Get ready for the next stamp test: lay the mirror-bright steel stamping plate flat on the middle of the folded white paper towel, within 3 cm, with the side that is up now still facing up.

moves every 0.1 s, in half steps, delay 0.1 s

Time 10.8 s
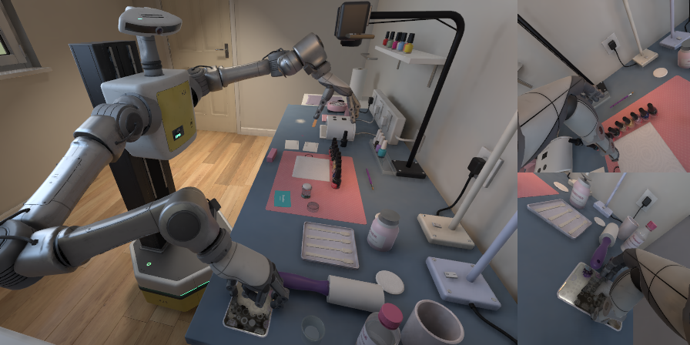C532 R495618319501600500596499473069t511506634i526590635m507593635r490544563e384588321 L564567444500600500403500523104t509510633i525388635m507387635r489387631e523535536

R488492505t501529497r500501498
R478490509t501529497
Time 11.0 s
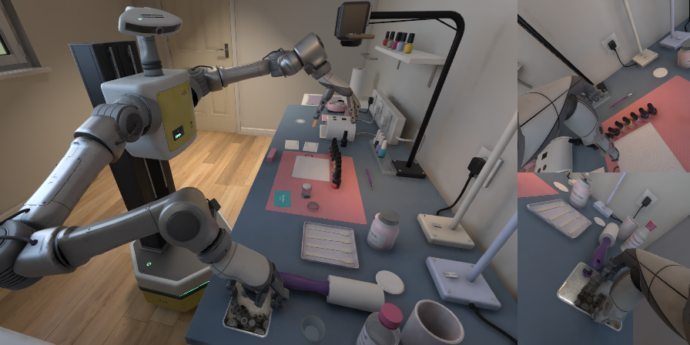C532 R495618319501600500596499473069t511506634i526590636m507593635r490544562e383587321 L564567443500600500403500523104t509510633i525388635m507387635r489387631e523535537

R465490511t502529497r499501499
R459488510t502529497r499502499
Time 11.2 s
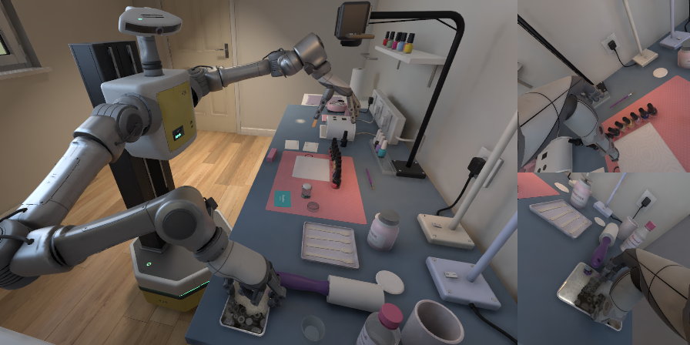C532 R492617320501600500596498474069t511506634i526590636m507593635r489545561e379587322 L564567444500600500403500523104t509510633i525388635m507387635r489387631e523535537

R463482510t502529497
R471478508t502529497
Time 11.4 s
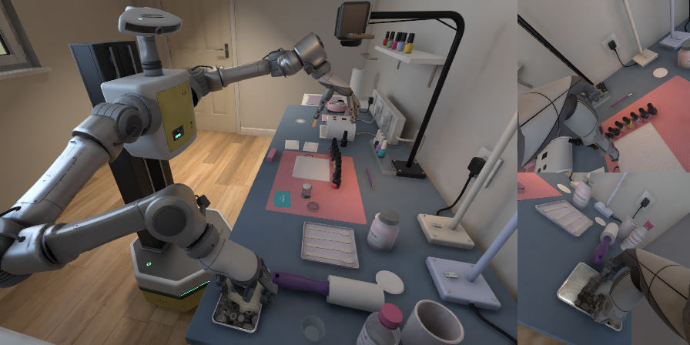C532 R488616321502600500596498473069t511506634i526590636m507593635r489546560e375586323 L564567444500600500403500523104t509510633i525388635m507387635r489387631e523535537

R485484503t502529497 L499500502
Rt502529497
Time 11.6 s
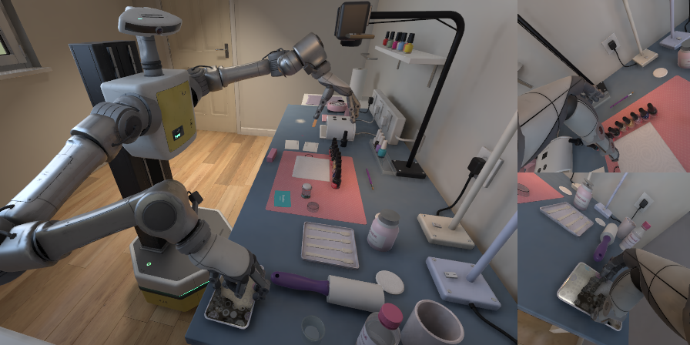C532 R485614321502600500596498474069t511506634i526590636m507593635r489547560e374585323 L564567444500600500403500523104t509510633i525388635m507387635r489387631e523535537

R499498502t502529497
Rt502529497
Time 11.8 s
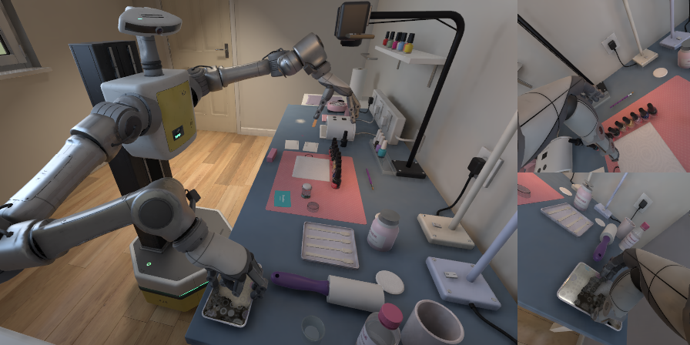C532 R485613321502600500596498474069t511506634i526590636m507593635r489547560e374585323 L564567444500600500403500523104t509510633i525388635m507387635r489387631e523535537

R498496504t501529497 L497498505
R500486504t502529497 L498498512
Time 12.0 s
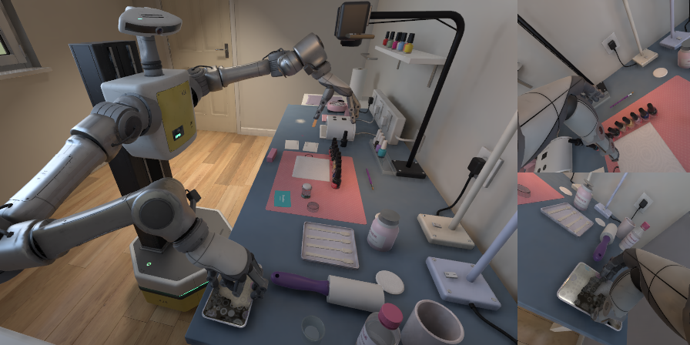C532 R485613321501600500596499474069t511506634i526590636m507593635r489547560e374585323 L564567444500600500403500523104t509510633i525388635m507387635r489387631e523535537

R501474507t502529497 L500498527
R505454516t502529497 L502498548
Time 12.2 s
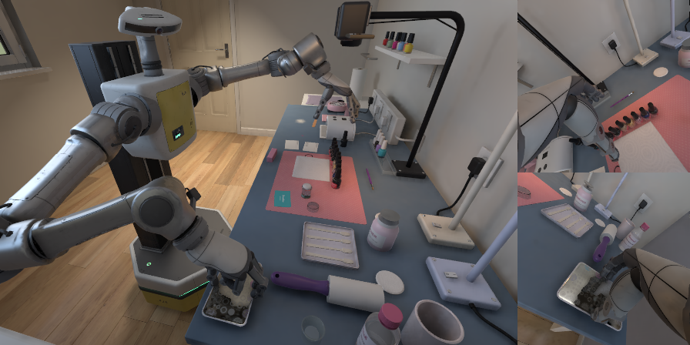C532 R485611322501600500596499474069t511506634i526590636m507593635r489547560e374584322 L564567446500600500403500523104t509510633i525388635m507387635r489387631e523536539

R512438529t502529497 L502498569
R524440553t502529497 L505498590
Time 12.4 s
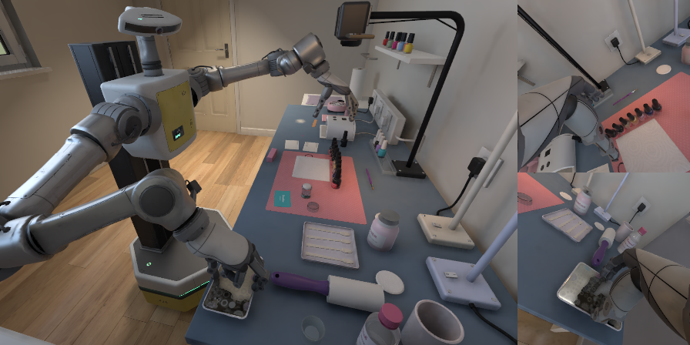C532 R487605324501600500596499474069t511506634i526590636m507593635r489547560e377580321 L564567453500600500403500523104t509510633i525388635m507387635r489387631e522536545

R536456578t502529497 L505500604
R543474590t502529497 L505498607e468500592
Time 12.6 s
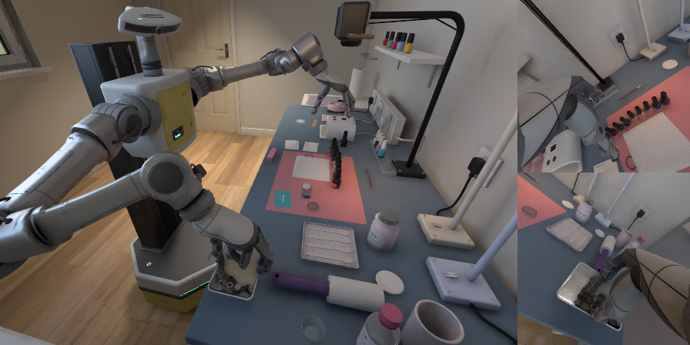C532 R491600332501600499596499474069t511506634i526590636m507593635r489547560e383577319 L565567464500600500403500523104t509510633i525388635m507387635r489387631e519537555

R545488596t501529497e585502492 L505498607e463496589
R547496596t501529497e593520499 L505498607
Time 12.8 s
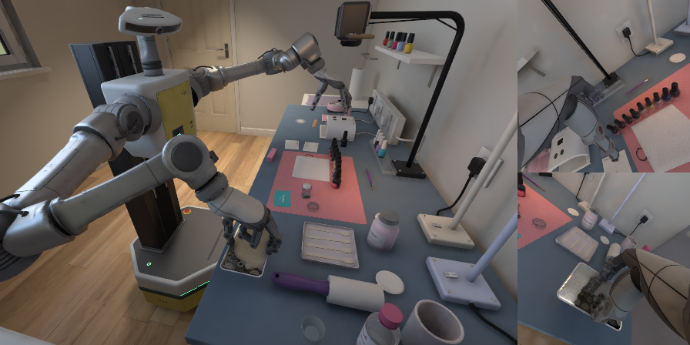C532 R496599342501600499596499473069t511506634i526590636m507593635r489547560e391576318 L566567475500600500403500524104t509510633i525388635m507387635r489387631e515537565

R547498596t502529497e601528505 L506498605
R546498598t501529497 L505498595
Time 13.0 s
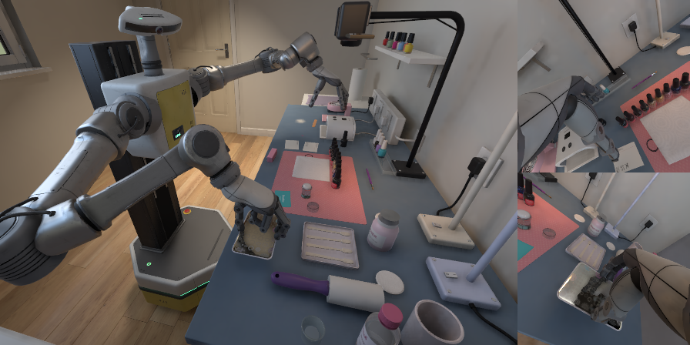C532 R501599352501600499596499473069t511506634i526590636m507593635r489547560e402578318 L567567486500600500403500524104t509510633i525388635m507387635r489387631e511536574

R546498598t501529497 L503500581
R547496596t501529497 L503498556
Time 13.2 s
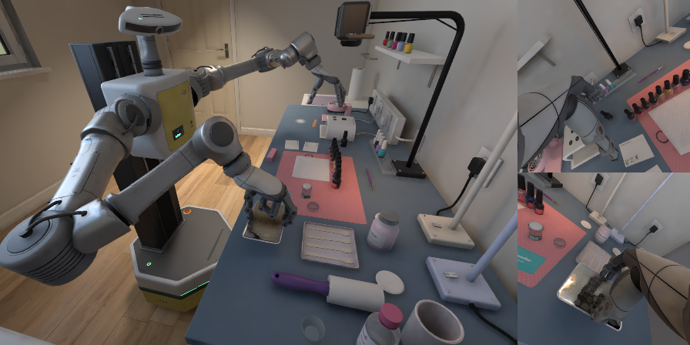C532 R506599362501600499596499473069t511506634i526590636m507593635r489547560e414582320 L567567495500600500403500524104t509510633i525388635m507387635r489387631e506537581

R547498596501498498500t502529497 L500498534
R547498596t501529497 L499498515
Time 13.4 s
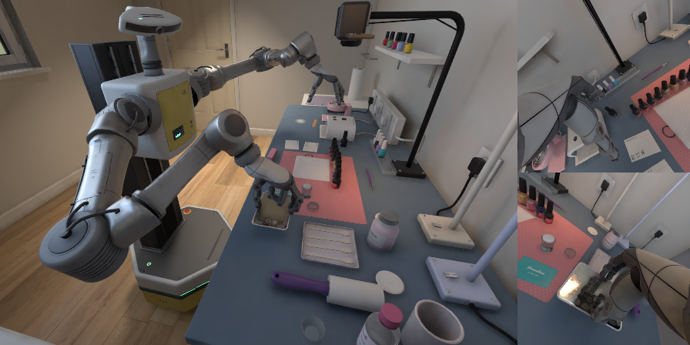C532 R511599373501600499596498474069t511506634i526590636m507593635r489547560e426585323 L568567498500600500403500523104t509510633i525388635m507387635r489387631e504537583

R547498596t501529497
R545498596t501529497
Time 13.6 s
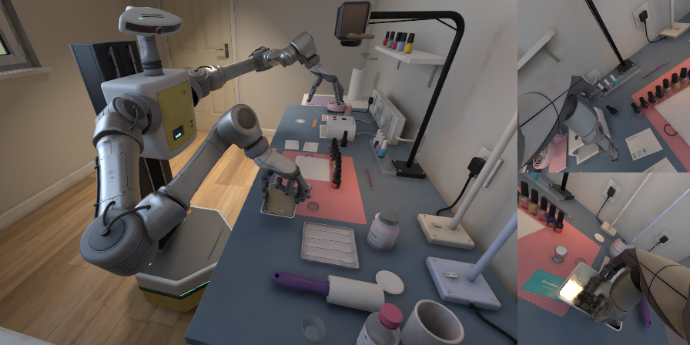C532 R517599383502600499597498474069t511506634i526590636m507593635r489547560e438587329 L568567499500600500403500523104t509510633i525388635m507387635r489387631e504536584

R545498596502498501500t501529497e598496553 L497498501
R544498597t501529497e591476550
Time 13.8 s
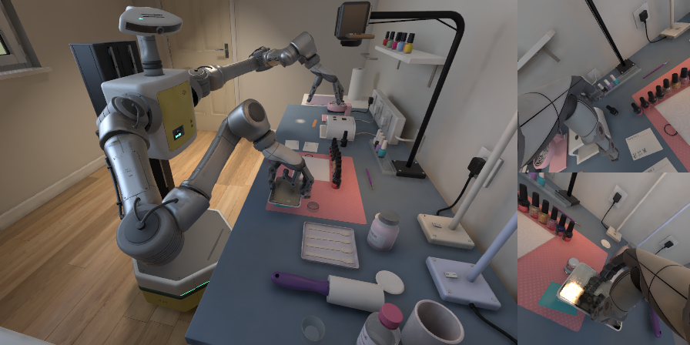C532 R522599393501600500597499474069t511506634i526590636m507593635r489547560e449587335 L568567499500600500403500523104t509510633i525388635m507387635r489387631e504537584

R545496596501498498500t501529497e584458546 L497498501
R545496596t501529497e581450549
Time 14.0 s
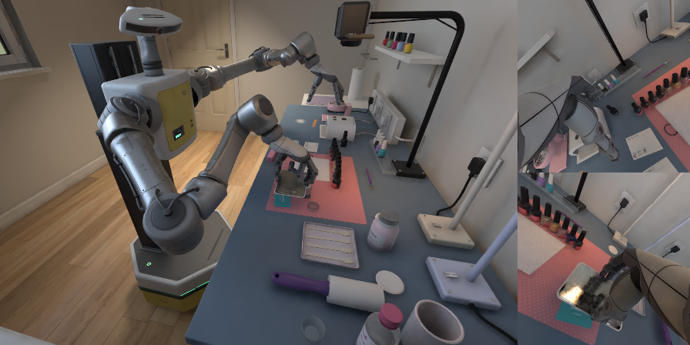C532 R527599404501600499597499475069t511506634i526590636m507593635r489547560e459583340 L568567499500600500403500523104t509510633i525388635m507387635r489387631e504536584

R546498594t501529497e577458556
R546498594t501529497e573478567
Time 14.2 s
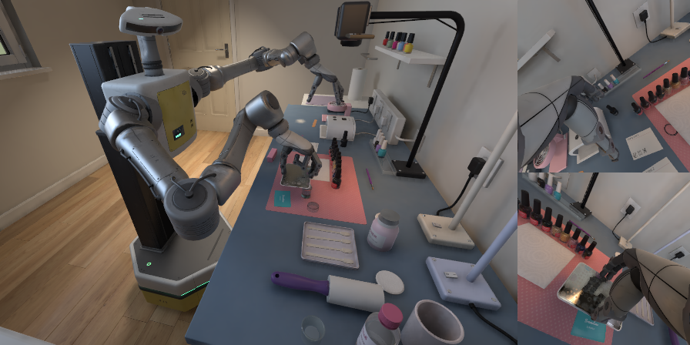C532 R532599414501600499597499475069t511506634i526590636m507593635r489547560e467578346 L568567499500600500403500523104t509510633i525388635m507387635r489387631e504537584

R546498594t501529497e569490579
R546498594t501529497
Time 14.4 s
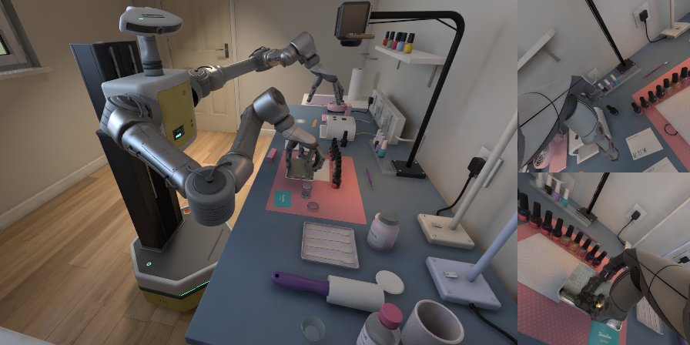C532 R538599424501600499597499475069t511506634i526590636m507593635r489547560e475576354 L568567499500600500403500523104t509510633i525388635m507387635r489387631e504536584

R546498594t501529497
R543504590t501529497
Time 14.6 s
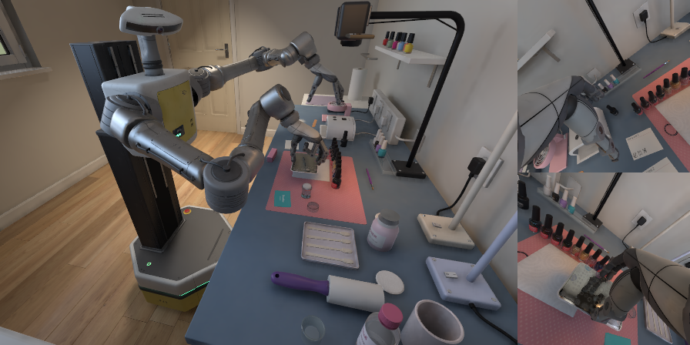C532 R543599434501600499597499475069t511506634i526590636m507593635r489547560e482576363 L568567499500600500403500523104t509510633i525388635m507387635r489387631e504536584

R542512585t501529497
R532530568t501529497
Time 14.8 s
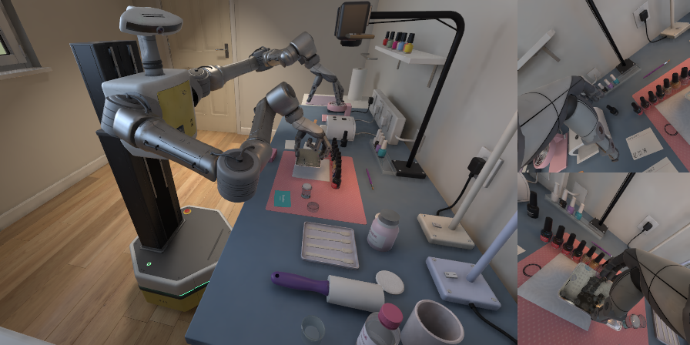C532 R548601444501600499597499475069t511506634i526590636m507593635r489547560e486576372 L568567500500600500403500523104t509510633i525388635m507387635r489387631e504536584

R524544549t501529497
R513556527t501529497e502524522
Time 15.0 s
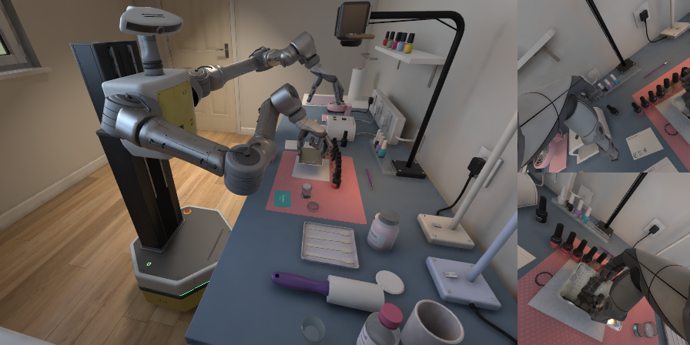C532 R551605450501600499597499475069t511506634i526590636m507593635r489547560e488578378 L568567500500600500403500523104t509510633i525388635m507387635r489387631e504536584

R505558512t501529497
R502546501t501529497
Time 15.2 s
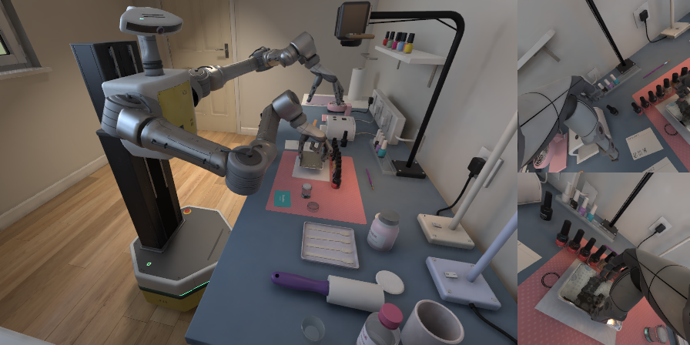C532 R551612451501600499597498475069t511506634i526590636m507593635r489547560e488580379 L568567499500600500403500523104t509510633i525388635m507387635r489387631e504537584

R500530500t501529497
R498518499t501529497
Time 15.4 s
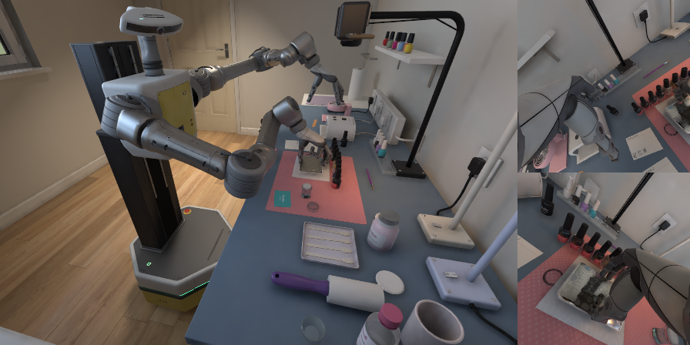C532 R552615452502600500597498475069t511506634i526590636m507593635r489547560e487583379 L568567499500600500403500523104t509510633i525388635m507387635r489387631e504536584

R498512499t501529497
Rt501529497
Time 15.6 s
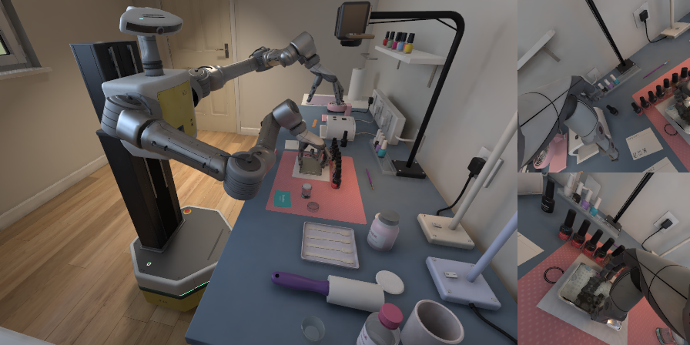C532 R552617452502600500597498475069t511506634i526590636m507593635r489547560e487584379 L568567499500600500403500523104t509510633i525388635m507387635r489387631e504537584

Rt501529497
Rt501529497
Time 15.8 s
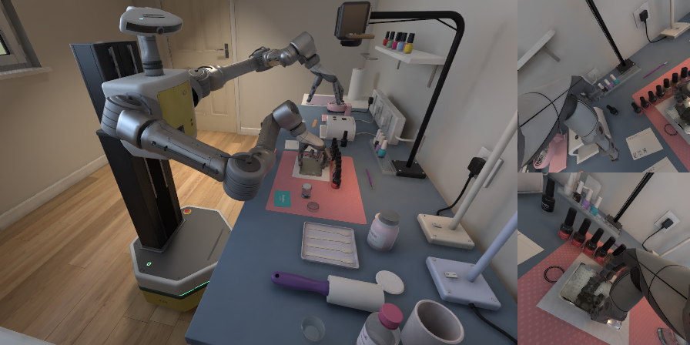C532 R552617452502600500597498475069t511506634i526590636m507593635r489547560e487584379 L568567499500600500403500523104t509510633i525388635m507387635r489387631e504537584

Rt501529497
Rt501529497
Rt501529497
R497498496t501529497 L496496498
R496500495t501529497 L495496497
R496498495t501529497
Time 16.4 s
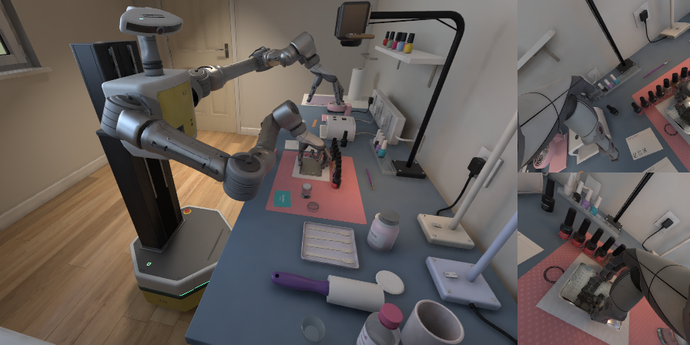C532 R552617451502600500597498475069t511506634i526590636m507593635r489547560e487584378 L568567499500600500403500523104t509510633i525388635m507387635r489387631e504536584

Rt501529497
Rt502531496i498484498m499484497
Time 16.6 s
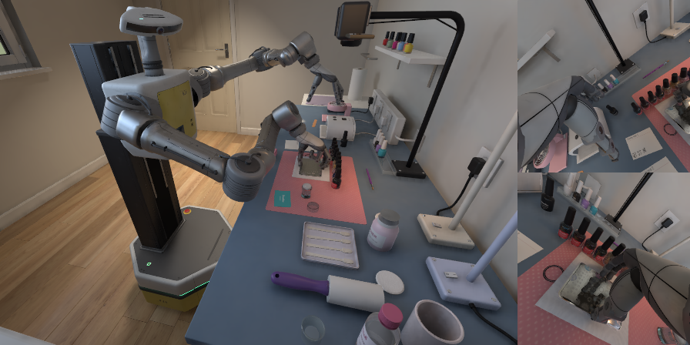C532 R552617451502600500597498475069t511506634i526590636m507593635r489547560e487584378 L568567499500600500403500523104t509510633i525388635m507387635r489387631e504536584

Rt502531496
Rt502529497i499485499m499486498
R498498499t500518499i499494500m500494499r501498504
Rt499501500i500507500m500504500r501497508
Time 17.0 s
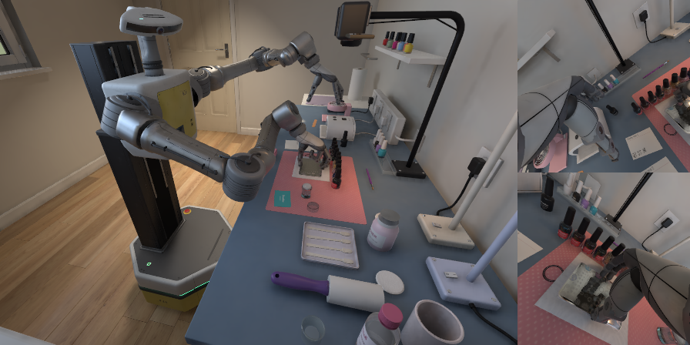C532 R552617451502600500597498475069t511506634i526590636m507593635r489547560e487584378 L568567499500600500403500523104t509510633i525388635m507387635r489387631e504536584

Rt499493500i500512500m500510500r500499508
Rt499491499i500513499m500510500r500499506
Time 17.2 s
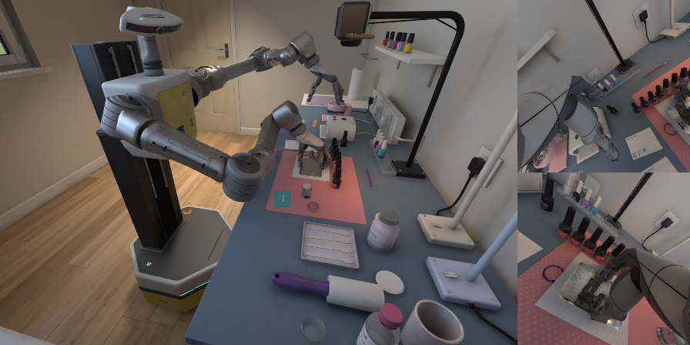C532 R552617451502600500597498475070t512508634i526593636m507595635r489544566e487584378 L568567499500600500403500523104t509510633i525388635m507387635r489387631e504536584

Rt498490499m500507500r500499504
Ri500502500m500502500
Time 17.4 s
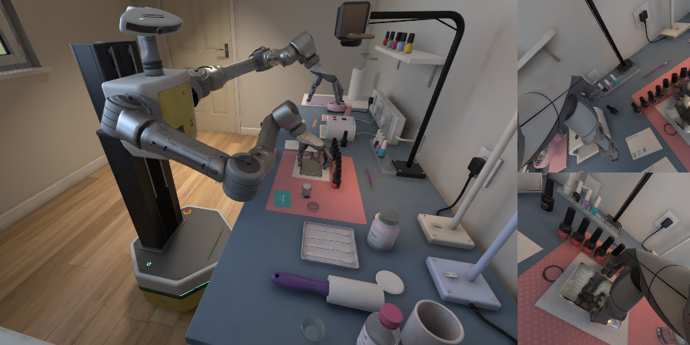C532 R552617451502600500597498475086t510500634i526602635m507603635r489544569e487584378 L568567499500600500403500523104t509510633i525388635m507387635r489387631e504536584

Rt500499500
R498496499t500501500m500499500
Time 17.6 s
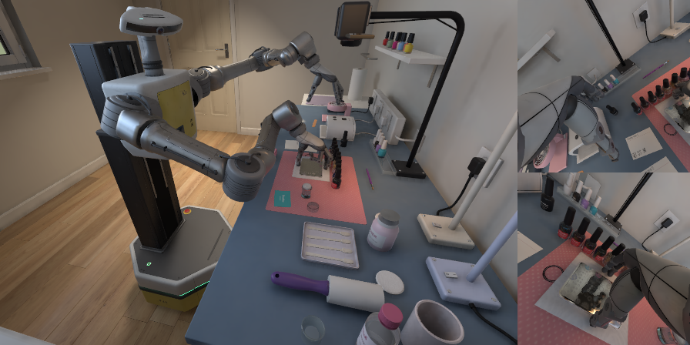C532 R552617451502600500597498475090t510497633i526604635m507604635r489543571e487584378 L568567499500600500403500523104t509510633i525388635m507387635r489387631e504536584

R498490499t500502500
R496480498
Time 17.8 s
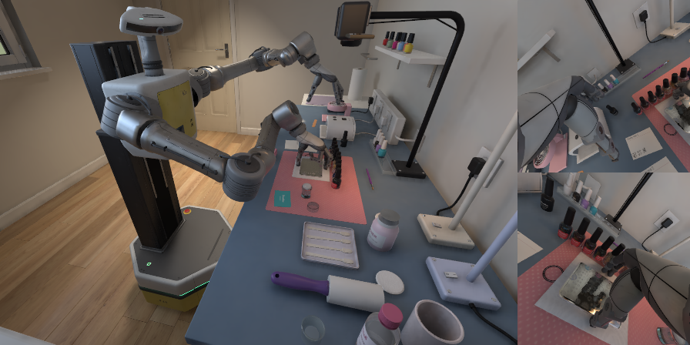C532 R552616451502600500597498475089t510498633i526603636m507603635r489543571e487584378 L568567499500600500403500523104t509510633i525388635m507387635r489387631e504536584

R496464498
R491448500
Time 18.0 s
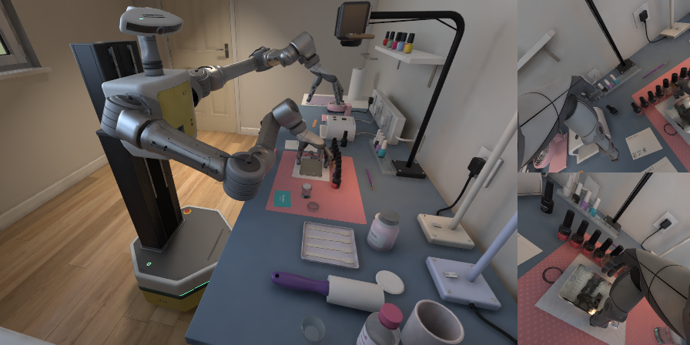C532 R551613451502600500597498475088t510499633i526603636m507603635r489543571e487582378 L568567499500600500403500523104t509510633i525388635m507387635r489387631e504536584

R480432503
R469426507e513452500
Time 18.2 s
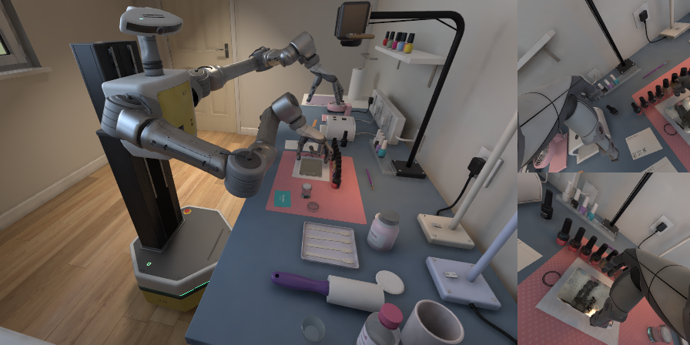C532 R550606451502600500597498475088t510499633i526603636m507603635r489543571e488579379 L568567499500600500403500523104t509510633i525388635m507387635r489387631e504536584

R464430508e514428491
R468444506e511420488
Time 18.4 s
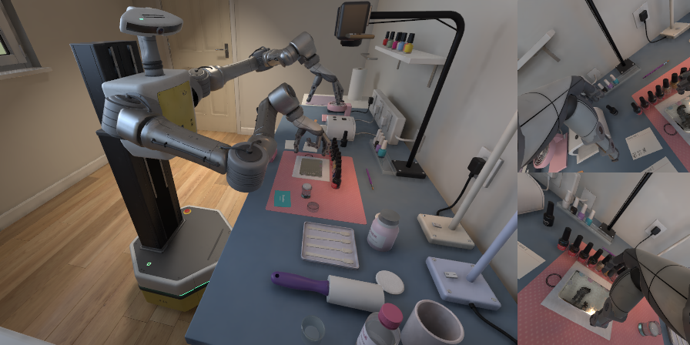C532 R546599452502600500597498475088t510499633i526603636m507603635r489543571e490572378 L568567499500600500403500523104t509510633i525388635m507387635r489387631e504536584

R476460503499500502500e506442492
R487476500e504466497 L499498497
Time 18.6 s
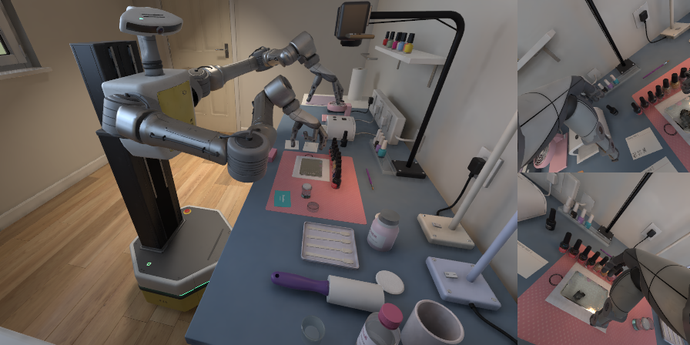C532 R544595453502600500597498475088t510499633i526603636m507603635r489543571e490565376 L567567499500600500403500523104t509510633i525388635m507387635r489387631e504536584

R494490499
hold
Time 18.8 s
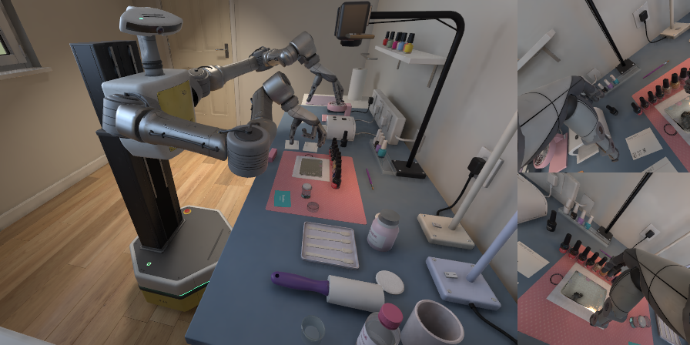C532 R543593453502600500597498475088t510499633i526603636m507603635r489543571e491563376 L568567499500600500403500523104t509510633i525388635m507387635r489387631e504536584

hold
hold
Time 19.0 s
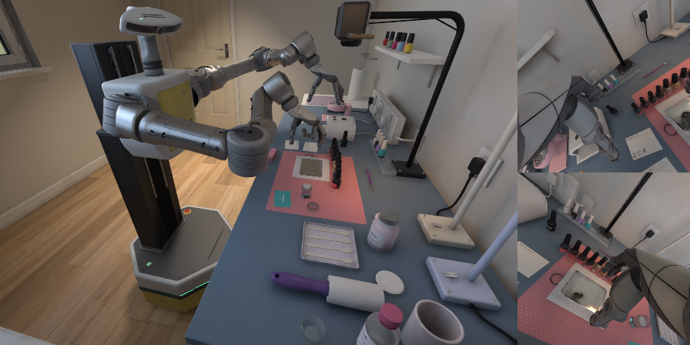C532 R543594453501600500597499475088t510499633i526603636m507603635r489543571e491563376 L568567499500600500403500523104t509510633i525388635m507387635r489387631e504536584

hold
hold
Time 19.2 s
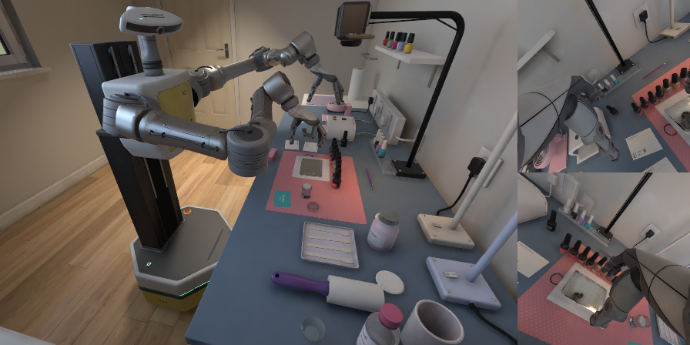C532 R543594453501600500597499475088t510499633i526603636m507603635r489543571e491563376 L568567499500600500403500523104t509510633i525388635m507387635r489387631e504536584

hold
hold
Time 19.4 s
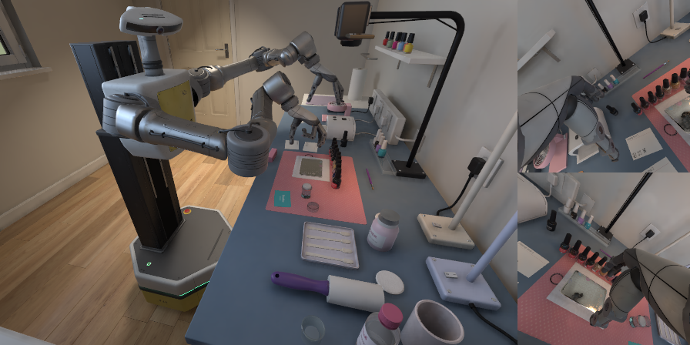C532 R543594453501600500597499475088t510499633i526603636m507603635r489543571e491563376 L568567499500600500403500523104t509510633i525388635m507387635r489387631e504536584

hold
hold
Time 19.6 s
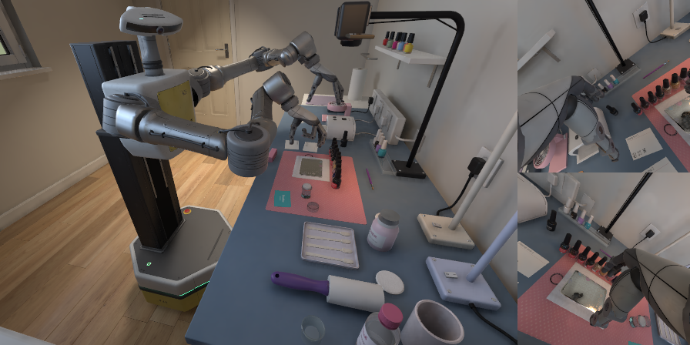C532 R543594453501600500597499475088t510499633i526603636m507603635r489543571e491563376 L568567499500600500403500523104t509510633i525388635m507387635r489387631e504536584

done
